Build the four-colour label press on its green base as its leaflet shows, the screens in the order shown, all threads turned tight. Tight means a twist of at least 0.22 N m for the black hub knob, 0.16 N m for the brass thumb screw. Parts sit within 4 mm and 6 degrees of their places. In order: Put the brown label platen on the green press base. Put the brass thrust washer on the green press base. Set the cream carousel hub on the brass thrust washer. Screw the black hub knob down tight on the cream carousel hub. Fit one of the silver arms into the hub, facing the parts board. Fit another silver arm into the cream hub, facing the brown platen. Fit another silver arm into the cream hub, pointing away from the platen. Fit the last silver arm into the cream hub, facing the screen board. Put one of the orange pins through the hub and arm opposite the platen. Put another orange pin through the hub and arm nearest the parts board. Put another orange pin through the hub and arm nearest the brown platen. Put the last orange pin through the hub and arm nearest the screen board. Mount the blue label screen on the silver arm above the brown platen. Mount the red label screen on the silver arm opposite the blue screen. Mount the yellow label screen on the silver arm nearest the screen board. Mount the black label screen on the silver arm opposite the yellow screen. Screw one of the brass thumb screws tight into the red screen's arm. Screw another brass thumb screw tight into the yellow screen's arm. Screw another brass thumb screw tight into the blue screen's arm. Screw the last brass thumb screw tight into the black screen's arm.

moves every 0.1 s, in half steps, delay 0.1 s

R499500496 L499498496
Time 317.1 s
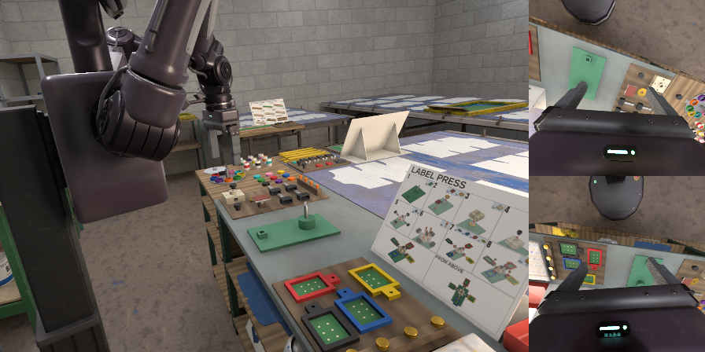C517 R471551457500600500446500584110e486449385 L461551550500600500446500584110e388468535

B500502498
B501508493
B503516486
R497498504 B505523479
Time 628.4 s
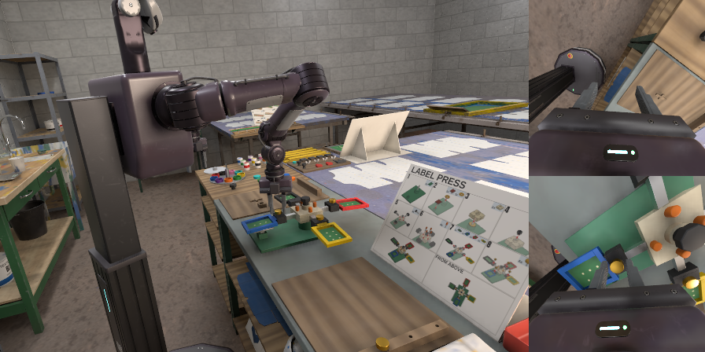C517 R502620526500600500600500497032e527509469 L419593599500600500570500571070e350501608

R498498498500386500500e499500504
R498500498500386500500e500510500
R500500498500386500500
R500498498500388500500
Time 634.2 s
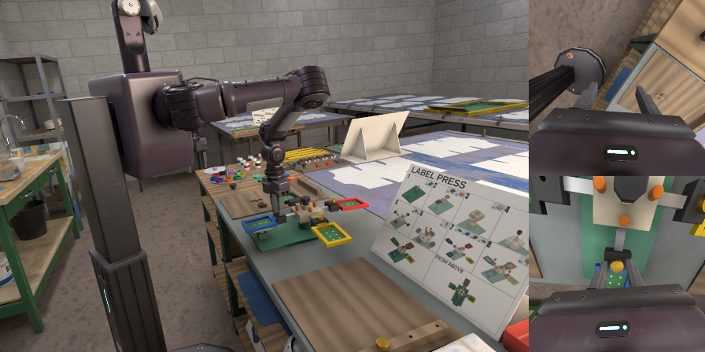C517 R502620526500600500568500426032e527509469 L419593599500600500570500571070e350502608

R499498496500386500500e500504502
R500498498500386500500
R501500496500388500500e499498504
R500500498502388500500e500504500
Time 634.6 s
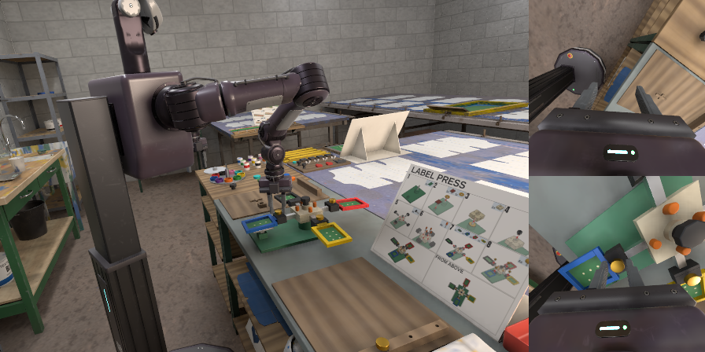C517 R502620526500600499600500494032e527509470 L419593599500600500570500571070e350502608

R498500498502386500500e500504500
R498498498500386500500e500508502
R498498498500386500500
R500500498500396500481
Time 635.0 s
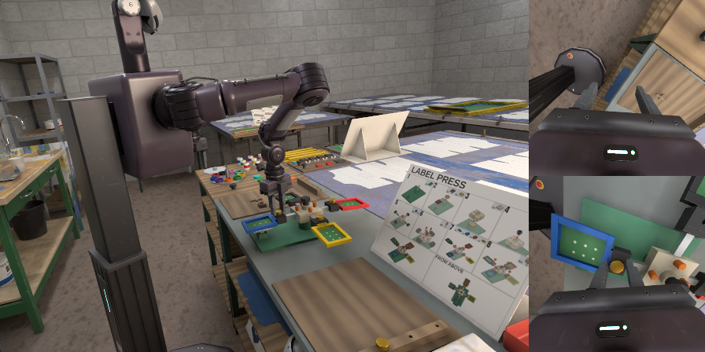C517 R502620526500600500569500572032e527509469 L419593599500600500570500571070e350502608

R500498498500436500500
R500498498500478500500
hold
hold
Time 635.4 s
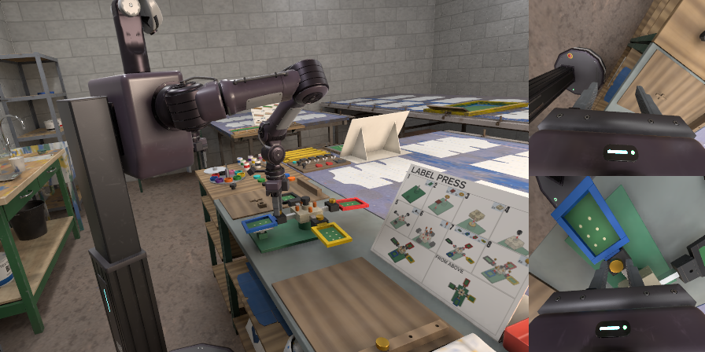C517 R502620526500600500525500597032e527507470 L419593599500600500570500571070e350502608

hold
R498500498500508500500
R498500498500550500500
R498500498500594500500
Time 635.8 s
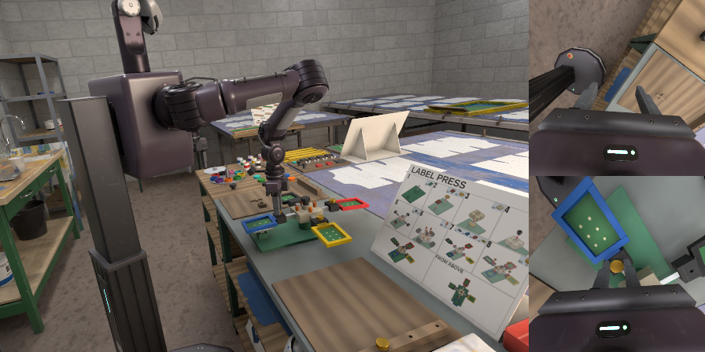C517 R502620526500600500532500595024e527509470 L419593599500600500570500571070e350502608

R501500496500612500500
R501500496500614500500
R501500496500616500500e503522492
R501500496500616500500
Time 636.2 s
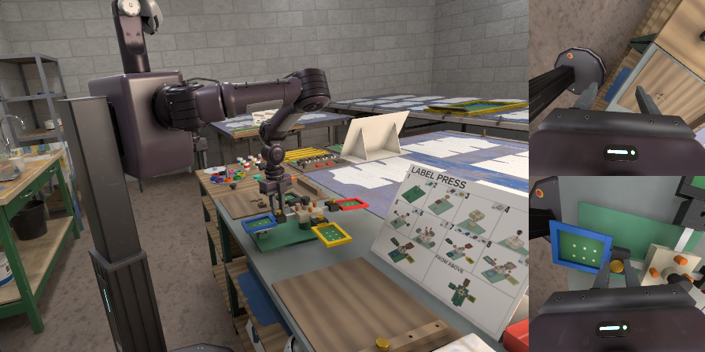C517 R502620526500600500588500548024e528513467 L419593599500600500570500571070e350502608

R500500498500616500500
R500500498500616500500
R500500498500614500500e501514496
R500500498500614500500
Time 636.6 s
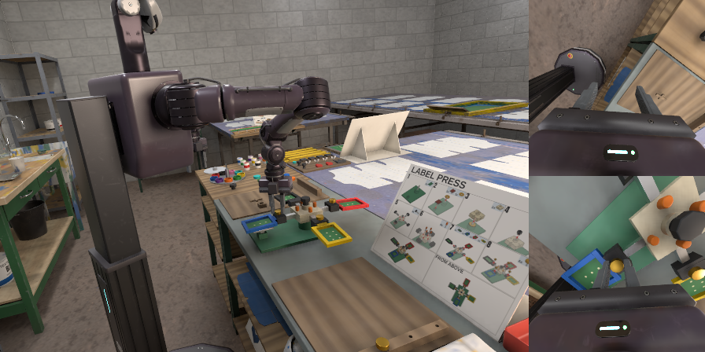C517 R502620526500600500593500462024e528518465 L419593599500600500570500571070e350502608

R500498498500616500500
R500498498500616500500
R501500496500616500500
R500500498500616500500e498516498
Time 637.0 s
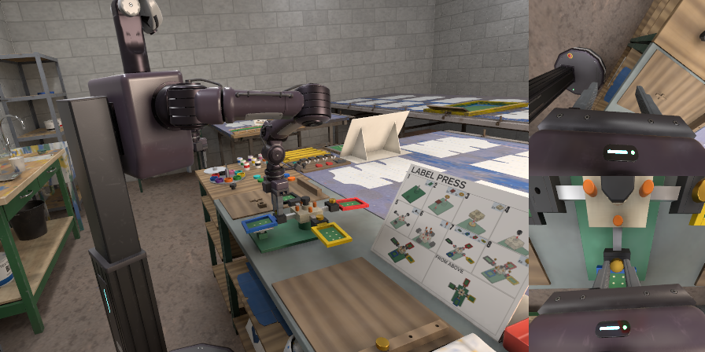C517 R502620526500600500519500402024e528523462 L419593599500600500570500571070e350502608

R500500498500616500500
R500500498498616500500e499502508
R501500496498616500500e501492508
R501500496500614500500
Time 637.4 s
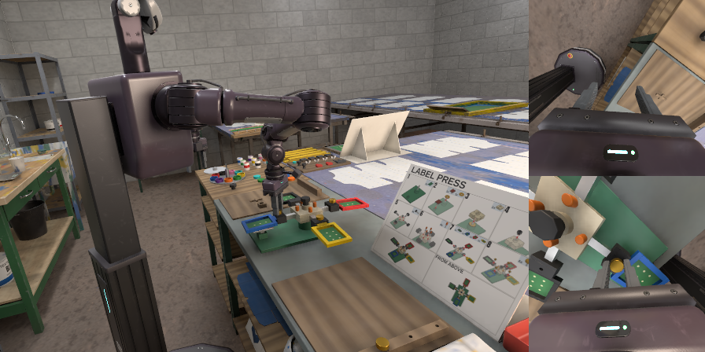C517 R502620526500600500444500417024e528525462 L419593599500600500570500571070e350502608

R498500498500616500500e499502504
R499500496500616502500e499498506
R499500496500616502500
R499500496500608502500e499498504
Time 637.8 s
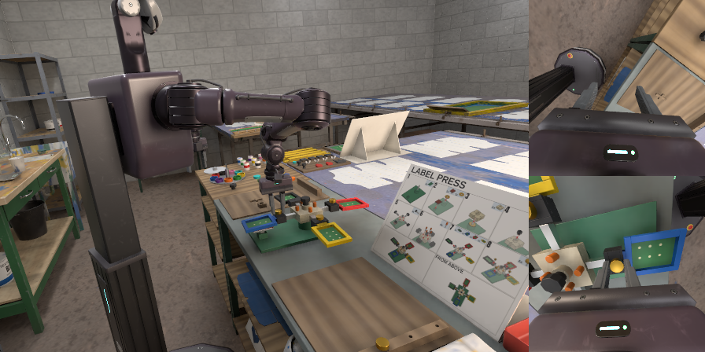C517 R502620526501600500400501491025e528524462 L419593599500600500570500571070e350502608

R501500496500568500500
R503498496500524500500
hold
hold
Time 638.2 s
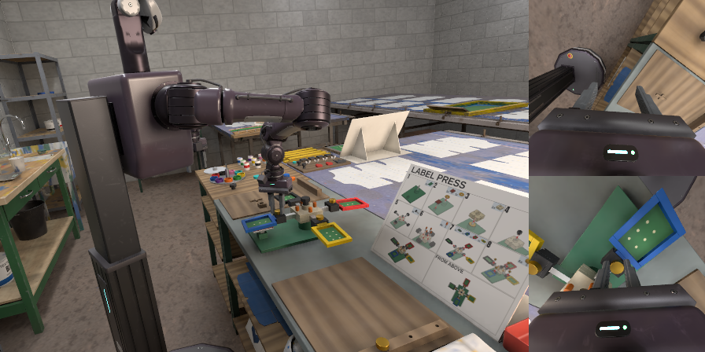C517 R502620526500600500409500541024e528524462 L419593599500600500570500571070e350502608

R502500498500548500500e499502504
R502500498500586498500
R504498499500562498500
hold
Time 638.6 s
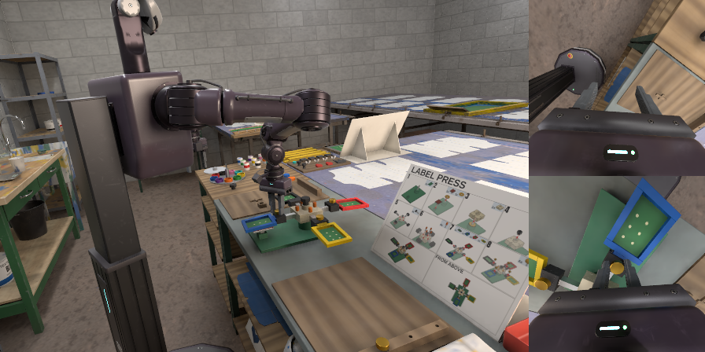C517 R501620526500600500426500568025e527525462 L419593599500600500570500571070e350502608

hold
R504500497500502498500
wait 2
R505500495
R505500493
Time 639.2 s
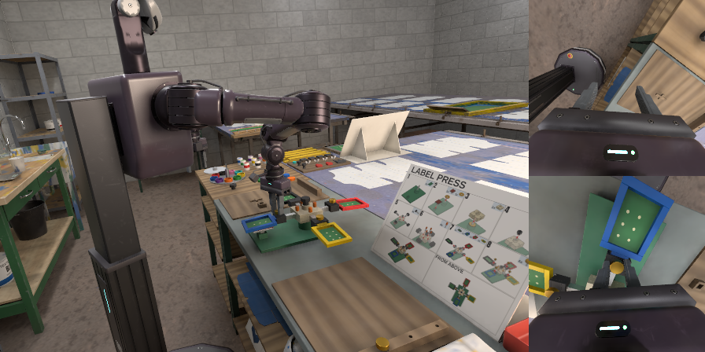C517 R502620526500600500433500575024e527526462 L419593599500600500570500571070e350502608

hold
R505498493500500500510
R505498495500502500509
hold
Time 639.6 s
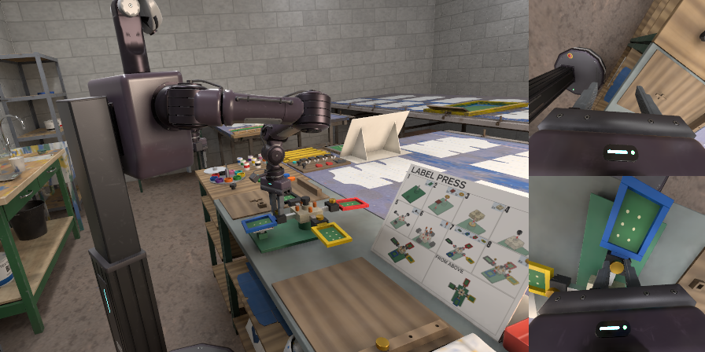C517 R502620525499600500433499574024e527526461 L419593599500600500570500571070e350502608

R504500497
hold
hold
R498496498
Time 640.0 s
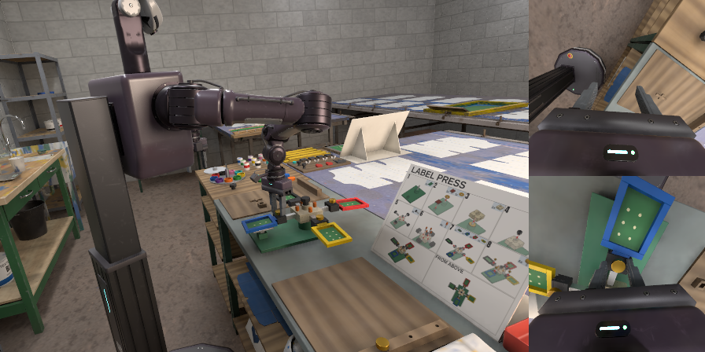C517 R503620525499600500434500575033e528526460 L419593599500600500570500571070e350502608

R498484498
R501470496500498500500
R502460486500488500500e503468494
R508458469500476498500e503456478
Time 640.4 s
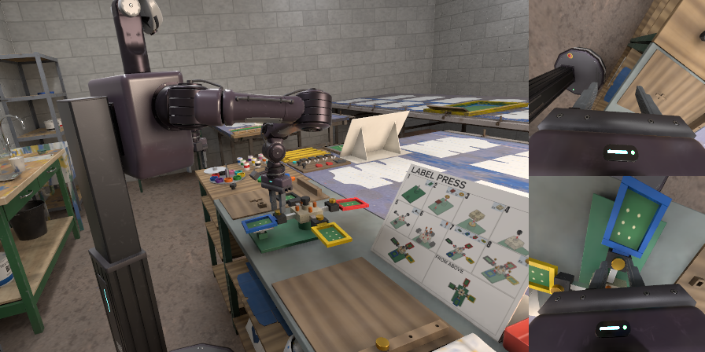C517 R503617525499600500434500575033e528524460 L419593599500600500570500571070e350502608

R518472438500452500500e502460442
R528488409500428500500
R533500391500414500500
R536506386500408500507
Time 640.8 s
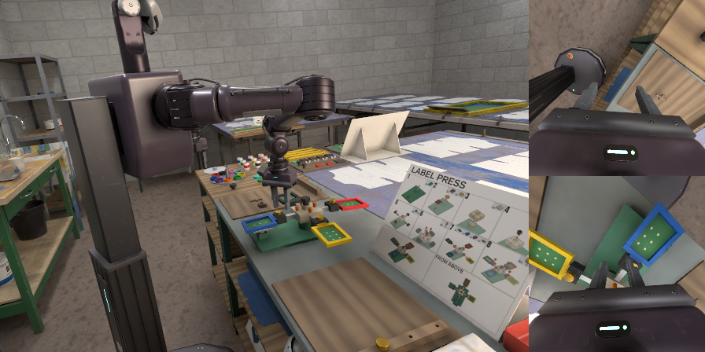C517 R507611510500600500408500539033e526516440 L419593599500600500570500571070e350502608

R535512388500408500500
R533512391500410500500
R532512395498412500500
R532514397498414498500
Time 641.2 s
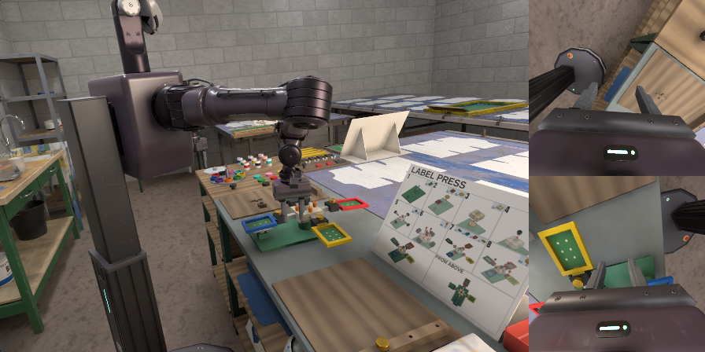C517 R515613485500600501404500471040e515516414 L419593599500600500570500571070e350502608

R530516397500416500500
R532514397500416500500
R532514397500414498500
R530516399500414498500
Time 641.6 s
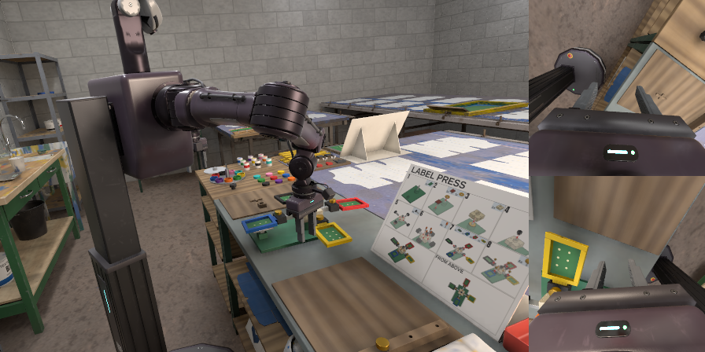C517 R523617462499600500441500419040e499517397 L419593599500600500570500571070e350502608

R530516399500414500500
R532514397500412500500
R533514393500410498500
R533514389500410498500
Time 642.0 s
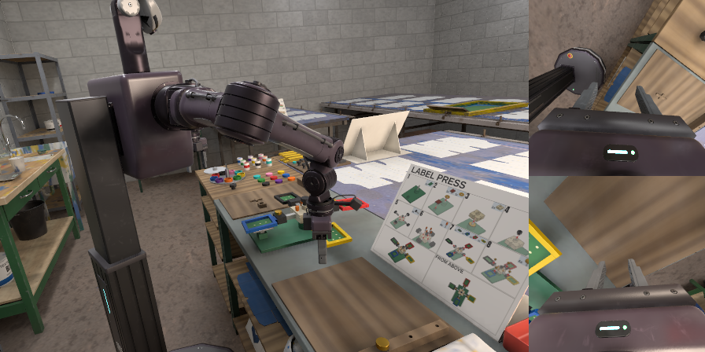C517 R530620439499600500504500400040e487514389 L419593599500600500570500571070e350502608

R535514388500408498500
R533514389500406498500
R533514389500406500500
R535512390498406500500
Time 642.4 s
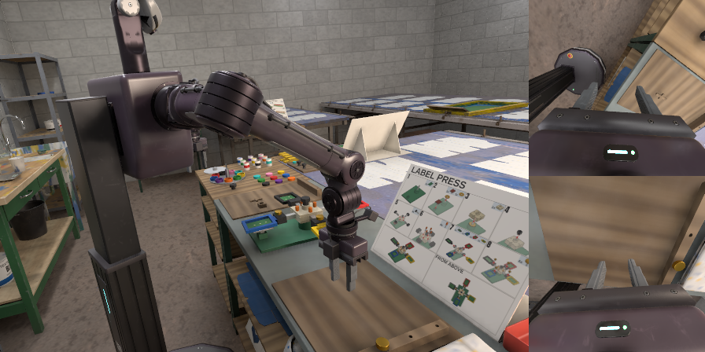C517 R537624417500600501561501421040e484510388 L419593599500600500570500571070e350502608

R533508391500408498500e515496508
R530506397500414498500e515496508
R524504412500426498500e521500511
R516500440498448500500
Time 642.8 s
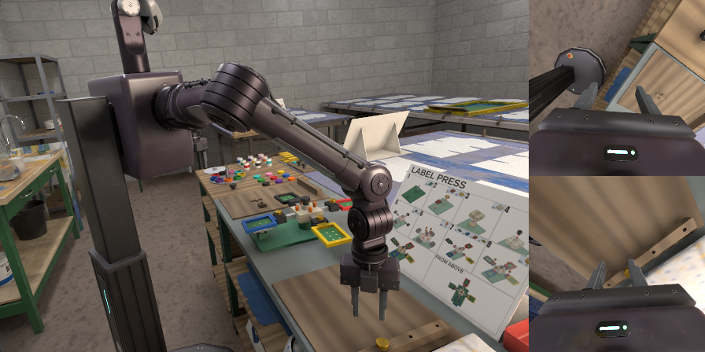C517 R545626393500600500597500477040e487508390 L419593599500600500570500571070e350502608

R509498465498470500500
R502498486500486500500
hold
hold
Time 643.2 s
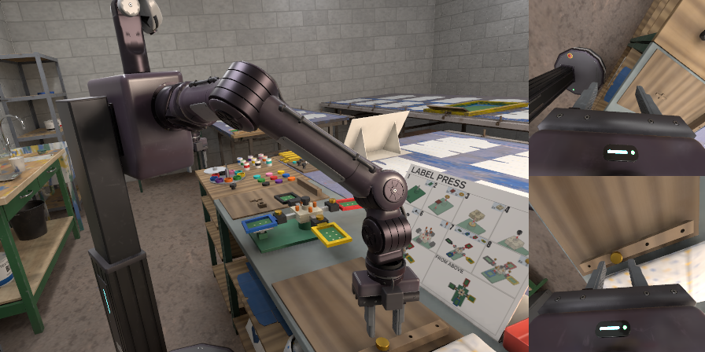C517 R547627384499600500600501505040e490508391 L419593599500600500570500571070e350502608

hold
hold
R498498502
R497498504
hold
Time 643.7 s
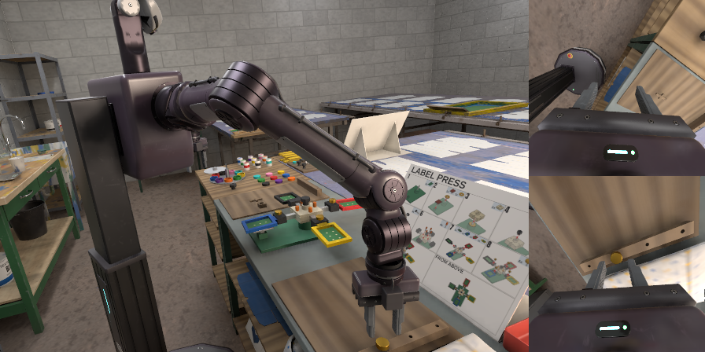C517 R547627384499600500600501505040e490508391 L419593599500600500570500571070e350502608

hold
R496508499
R496522499500498498500
R496528499
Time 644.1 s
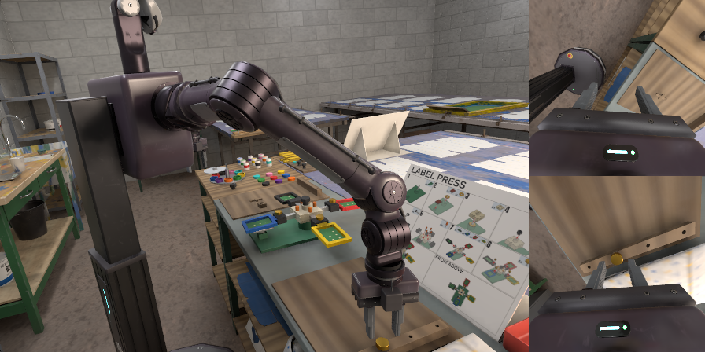C517 R547628384500600500600500505040e491508392 L419593599500600500570500571070e350502608

R496528499
R498522502
R498514502
hold
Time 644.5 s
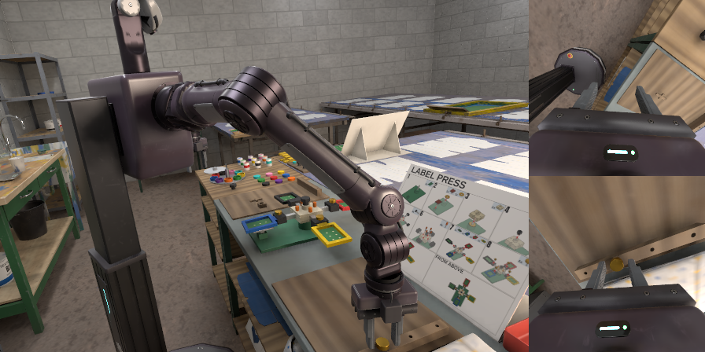C517 R547634384500600500600500506040e494510393 L419593599500600500570500571070e350502608

hold
R498498500500500500474
R498498500
hold
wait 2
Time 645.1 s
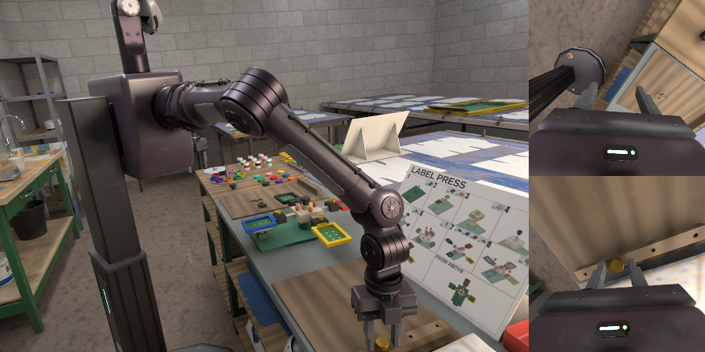C517 R547635384500600500600500506040e494511394 L419593599500600500570500571070e350502608

hold
hold
hold
hold
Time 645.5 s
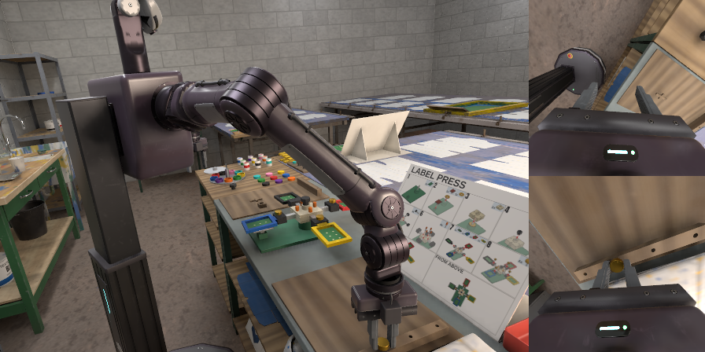C517 R547635384500600500600500506025e494511394 L419593599500600500570500571070e350502608

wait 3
R498482500
R498464500
R496442499
R495428507500498500500e462480481
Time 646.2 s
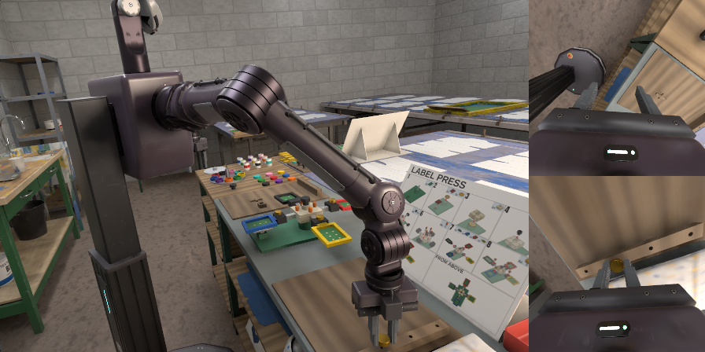C517 R547629384500600500600500506024e490508392 L419593599500600500570500571070e350502608

R492432531500494500500
R488448561500488500500
R484458589500482502500
R481462608500480502500
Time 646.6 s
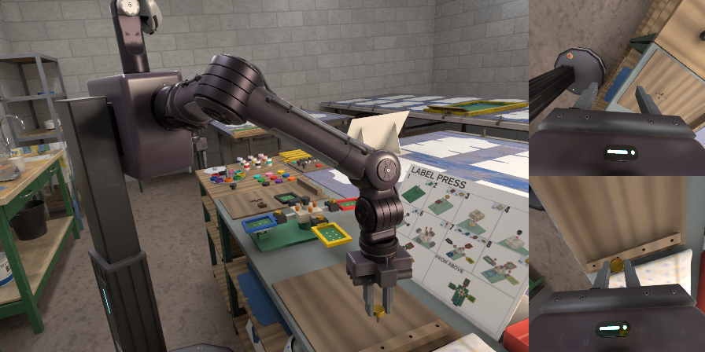C517 R546617391501600500599500510024e484504389 L419593599500600500570500571070e350502608

R480466616500478500500
R479470614500476500500e506510501
R479472614502476500500
R480474618502478500500
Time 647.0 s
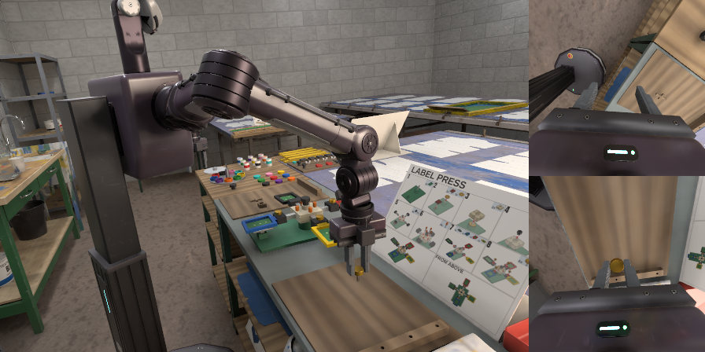C517 R542610416500600499596500527024e484504389 L419593599500600500570500571070e350502608

R478478618500478502500
R480478618500476502500
R480480618500476500500
R478480618500476500500
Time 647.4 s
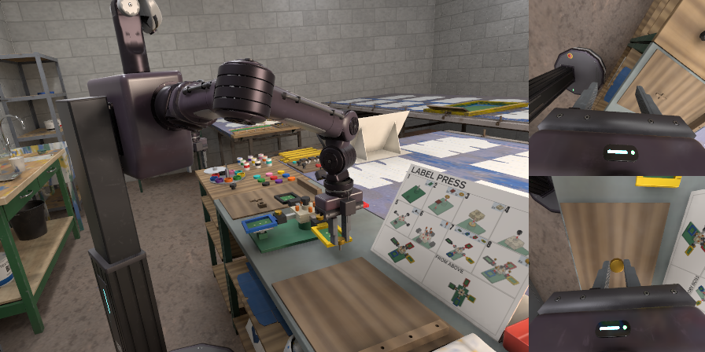C517 R538605442499600500590501544024e492507393 L419593599500600500570500571070e350502608

R478482618500476500500
R481484612500478500500
R484488587500484500500
R488492557502488500500
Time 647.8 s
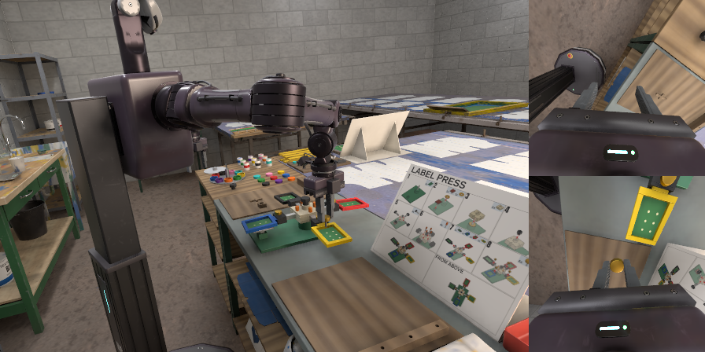C517 R534601468500600499580501559024e507515403 L419593599500600500570500571070e350502608

R490494545502490500500e528506534 Le502500500
R490494541500492500500e531500537
R494492544500492500500e531496538
R487494567500486500500e542492560
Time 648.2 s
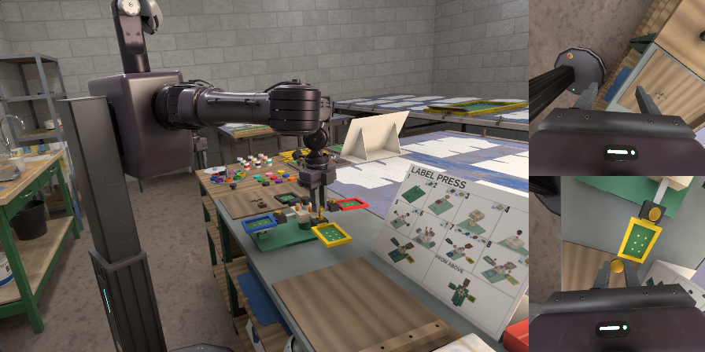C517 R532600480500600500575500566024e513517411 L419593599500600500570500571070e350502608

R482492601500480500500e554482592
R478492616500478500500e553468616 Le506494501
R478494620500476500500e543452627
R478496618500476500500e529442631
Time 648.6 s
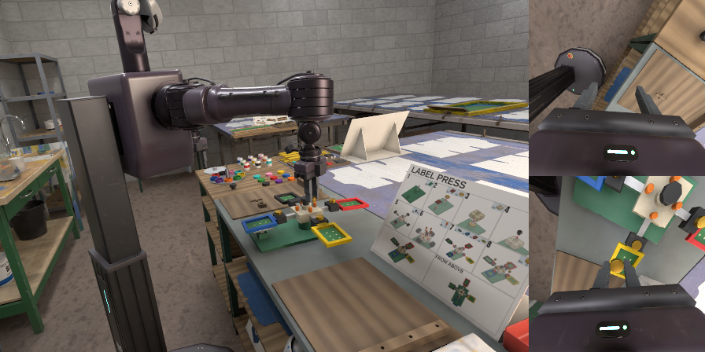C517 R529599500499600499566501575024e524513430 L419593599500600500570500571070e350501608

R478498618502476500500e512442633
R481500614502476500500e501466629
R480504616502476500500
R478516616502476500500
